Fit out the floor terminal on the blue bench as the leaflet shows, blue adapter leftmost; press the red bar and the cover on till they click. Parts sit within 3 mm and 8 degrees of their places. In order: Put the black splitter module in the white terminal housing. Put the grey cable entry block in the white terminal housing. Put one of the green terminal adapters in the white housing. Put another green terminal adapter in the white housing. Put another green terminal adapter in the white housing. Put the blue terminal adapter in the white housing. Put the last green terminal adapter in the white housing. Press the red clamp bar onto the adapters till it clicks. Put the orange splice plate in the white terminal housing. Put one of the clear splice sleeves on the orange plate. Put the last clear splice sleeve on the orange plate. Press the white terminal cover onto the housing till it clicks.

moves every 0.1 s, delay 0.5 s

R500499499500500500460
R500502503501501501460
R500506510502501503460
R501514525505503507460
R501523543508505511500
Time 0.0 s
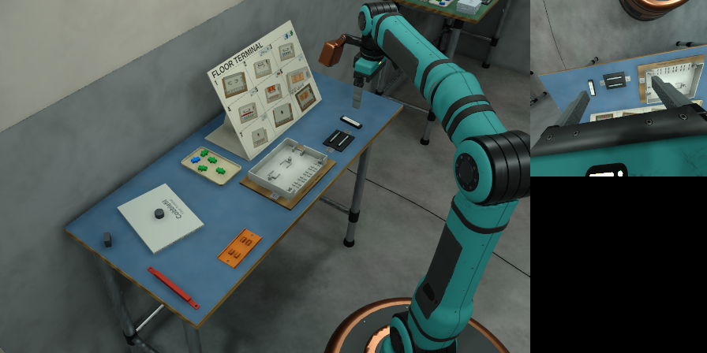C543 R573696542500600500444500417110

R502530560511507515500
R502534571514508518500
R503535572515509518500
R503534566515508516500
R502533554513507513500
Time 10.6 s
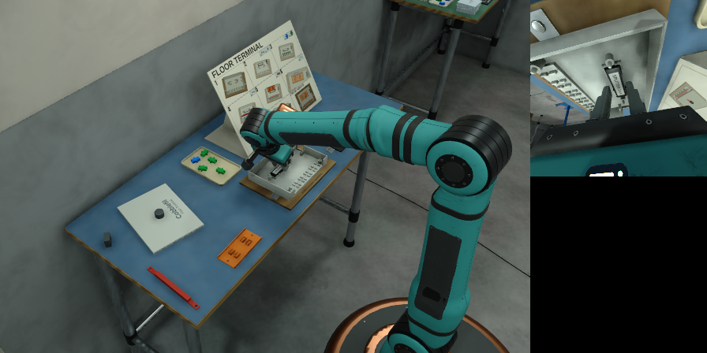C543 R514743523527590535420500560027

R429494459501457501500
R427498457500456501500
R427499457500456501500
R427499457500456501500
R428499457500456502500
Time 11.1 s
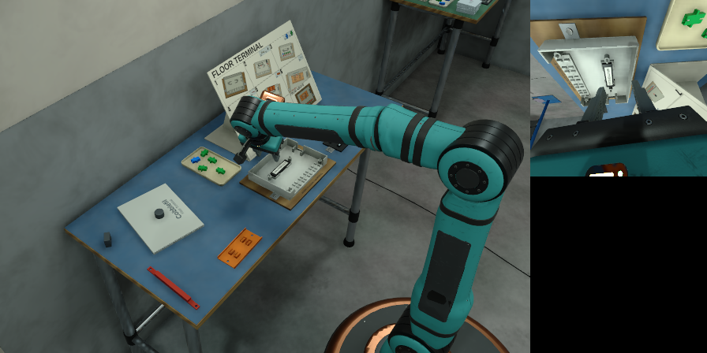C543 R499729515515589542405501533046

R428499456500456502500
R428500455500456502500
R428499455500456502500
R428499455500456502500
R428499455500455502500
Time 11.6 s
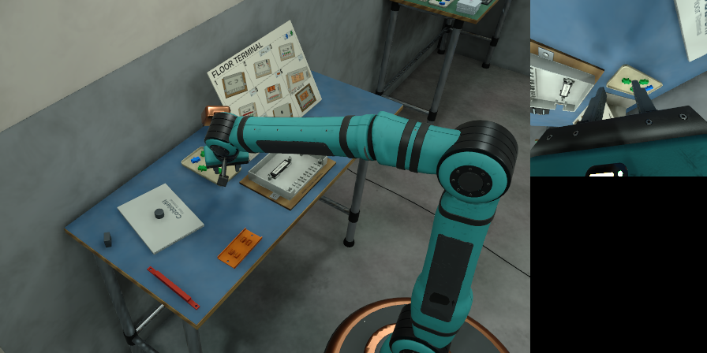C543 R469729498488589544404502471046

R429499455499455501500
R430499456499456501500
R431500456499457502500
R437504459499460502500
R445510464499465502500
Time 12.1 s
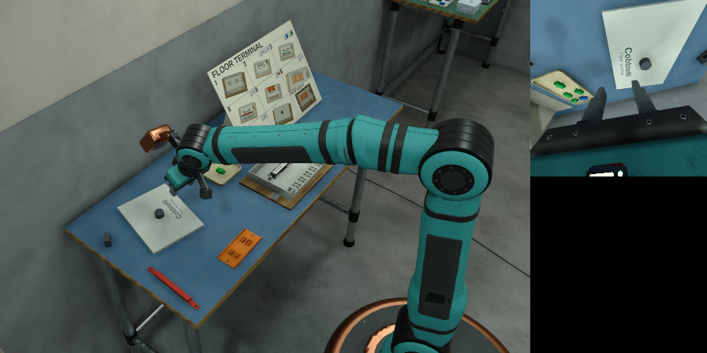C543 R439729479464589529439501421046

R456517471499472501500
R467524478499479501500
R479525486499486501500
R489520493499492501500
R497512497
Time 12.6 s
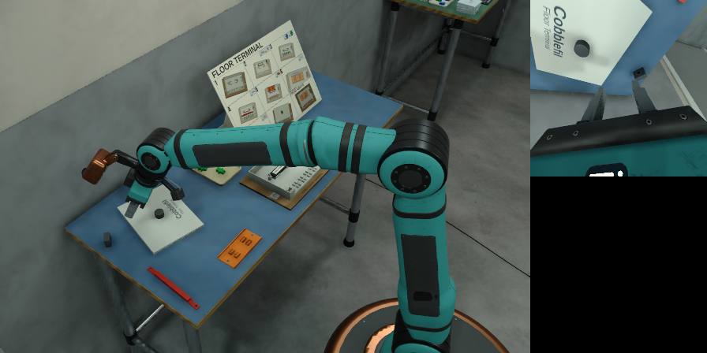C543 R411729461454589503496501400046

hold
R501502500
hold
hold
hold
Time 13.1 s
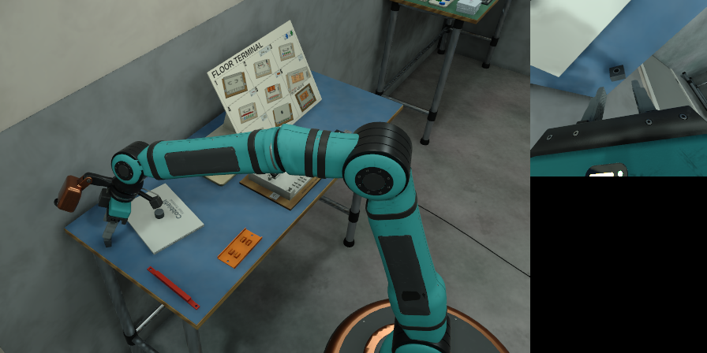C543 R400738454454588491521501402046

hold
hold
hold
R502498501
hold
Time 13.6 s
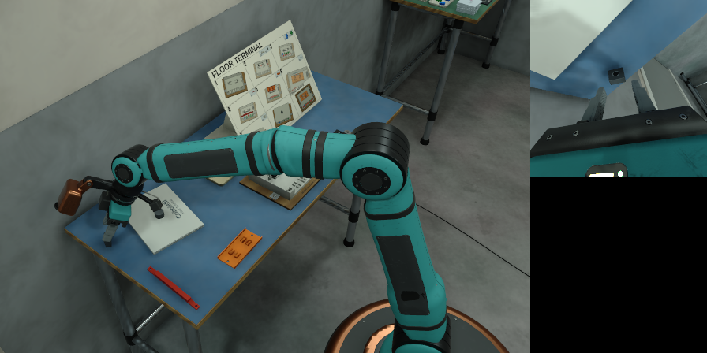C543 R399740454454588490521500402046

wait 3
R502503501500499500500
R502508501500498500500
R502509501
R502507500
R502505500
R502506500
R501507501
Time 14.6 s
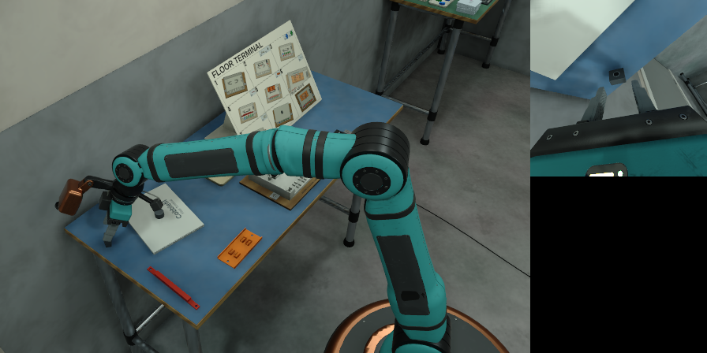C543 R400741454454588490522500402046

R501506501
hold
hold
hold
R501499500500500500475
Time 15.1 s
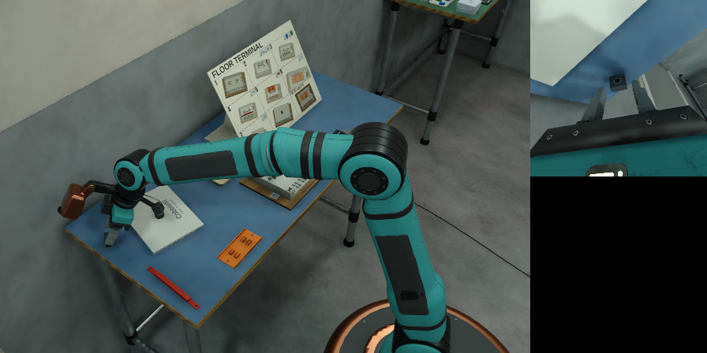C543 R400744454454588490523500403046

hold
hold
hold
hold
hold
R502492500
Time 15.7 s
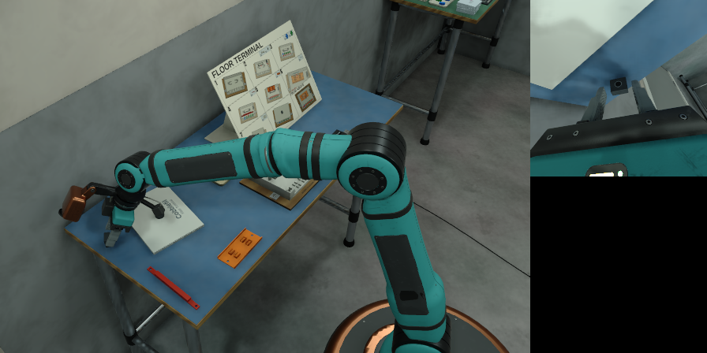C543 R400745454454588490523500403034

R503485501500501501500
R511472507500505501500
R521462515500511500500
R537455526500520500500
R550454536500528500500
R561462543500534500500
R566472547500537500500
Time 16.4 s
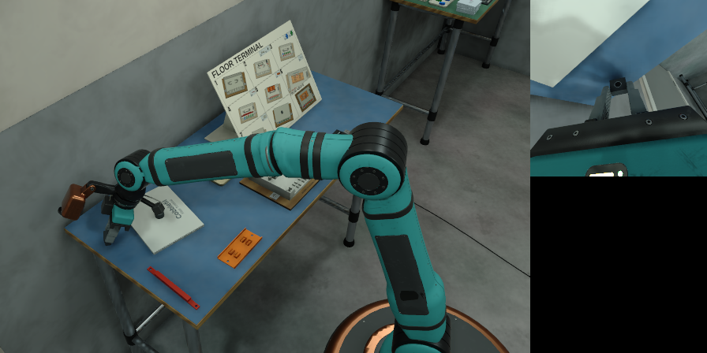C543 R401742455454588490521500402029

R569485549500538500500
R570493549501538499500
R571497550501539499500
R571499549501539499500
R571499549501539499500
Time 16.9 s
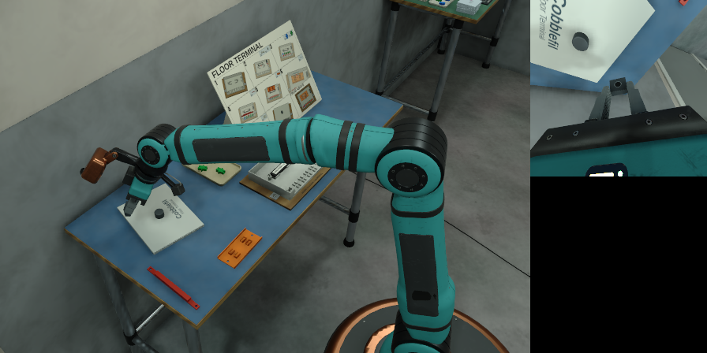C543 R420726469453588507483499401029

R571499549501539499500
R571499548501539499500
R572499548501539499500
R572500548501539499500
R572499548501539499500
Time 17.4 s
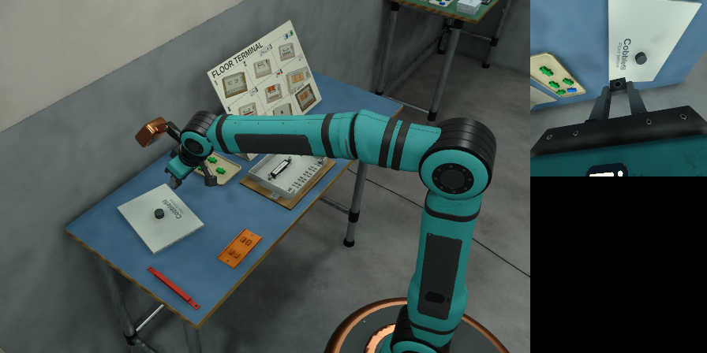C543 R449724489464588530434499425029

R572499547500539499500
R572500546500539499500
R572500546500539499500
R572499546500538498500
R570499544500538498500
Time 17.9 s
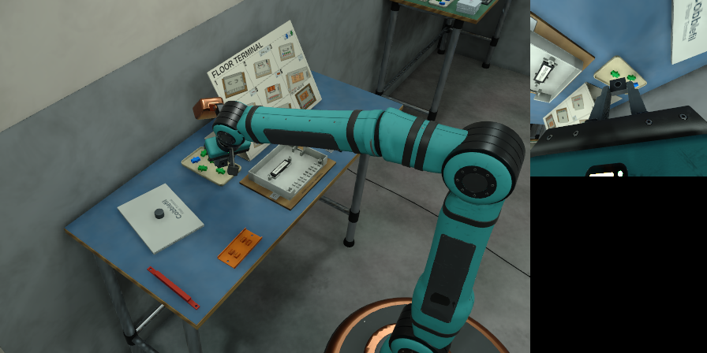C543 R478724509485588544405499470029

R567500542500536498500
R559504537501532499500
R550509531501527499500
R537516523501520499500
R526522515500514499500
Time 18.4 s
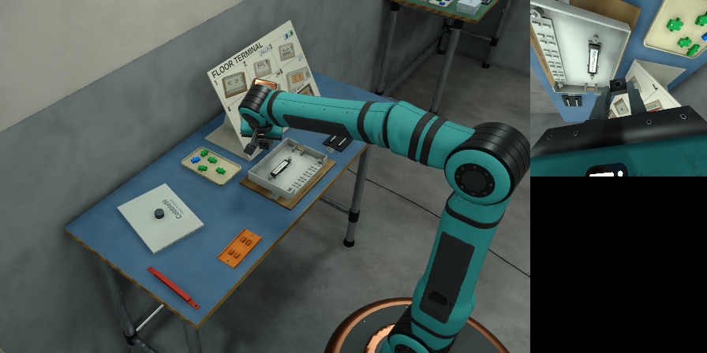C543 R507724528510589545403499524029

R514522508
R507517503
R502509500
hold
hold
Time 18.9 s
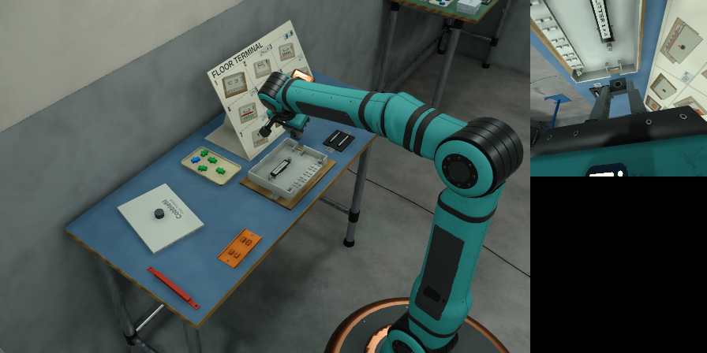C543 R526729540526589538418499558029

hold
hold
hold
hold
R500499498
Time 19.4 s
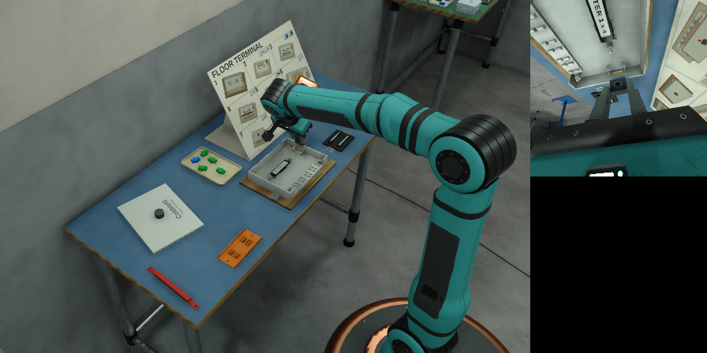C543 R528734541527589537420500560029

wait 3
R500500499500501500500
R500502499
R499506499
R500510499
R500514499
R501516499
R500514499
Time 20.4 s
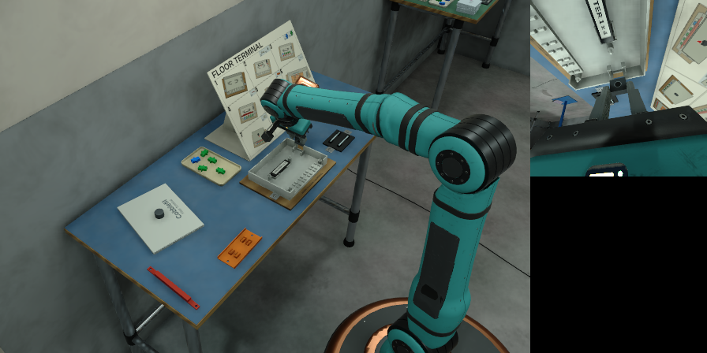C543 R528734541528589537420500560029

R500512499
R501509499
R501506499
R501503499
hold
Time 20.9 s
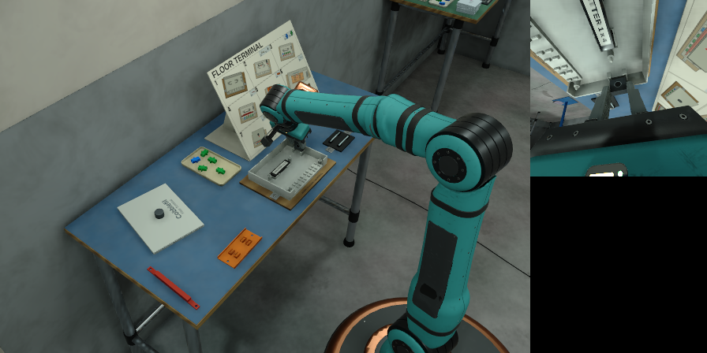C543 R527740541528589537420500560029

hold
hold
R501499499500500499510
R501499499500500499508
hold
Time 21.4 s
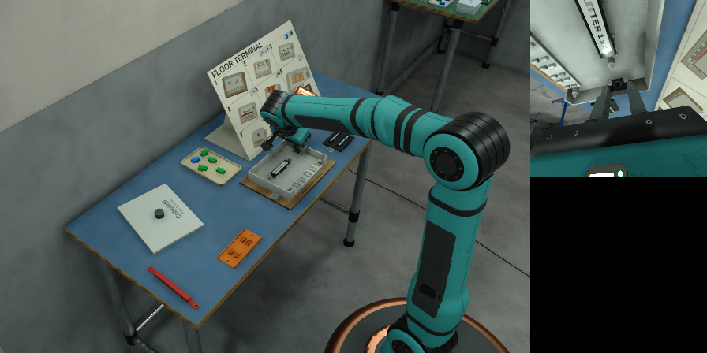C543 R527743541528589537420500560029

hold
R500497499
R500492499
R499486499500499501500
R494475497500495501500
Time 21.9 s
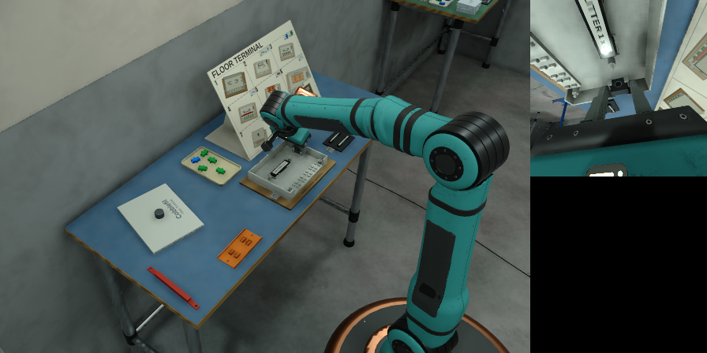C543 R528743541528588537420500560037

R487468495500489500485
R474469491501479500500
R462478488501469500500
R452487484501461500500
R445494482501456500500
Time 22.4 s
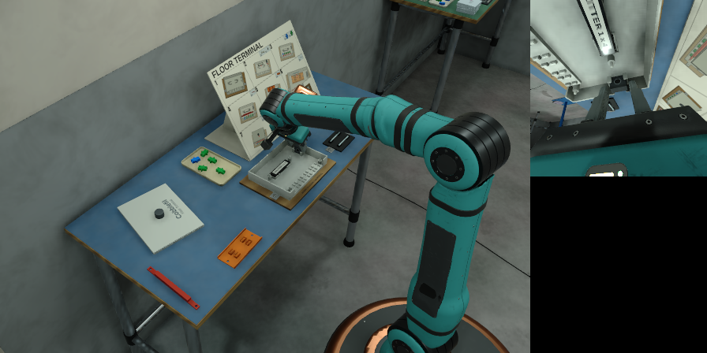C543 R527739541527589537419500559037

R442497481501453500500
R441498480501452501500
R442499479500452501500
R442499478500452502500
R443499479500453502500
